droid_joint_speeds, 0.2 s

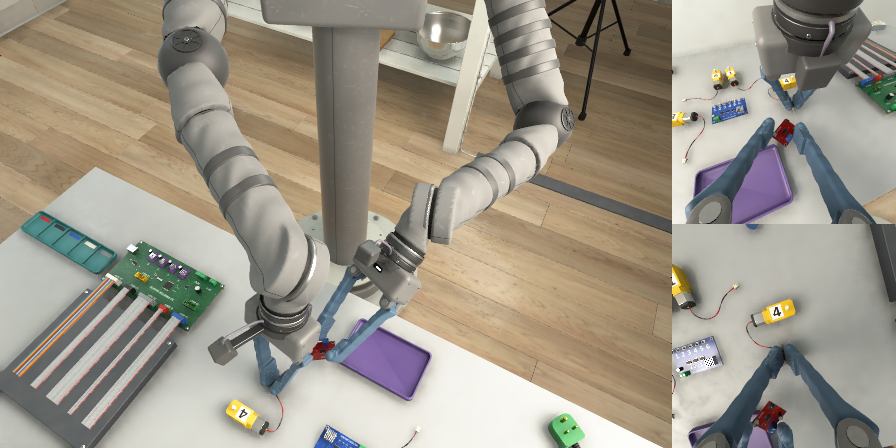R joints 77 -4 -96 33 -133 86 50, 720 -39 16, 22 -14 -97, -53 -85 0, 3. L joints 36 26 -46 92 -150 53 -26, 666 38 50, 60 -55 -58, -75 -64 -16, 30. Camera 957 89 724, -61 -8 -79, -11 99 -1

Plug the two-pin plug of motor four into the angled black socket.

[-0.01, -0.02, 0.00, -0.03, 0.00, -0.01, -0.01, 0.96, 0.00, 0.00, 0.00, 0.00, 0.00, 0.00, 0.00, 0.83]
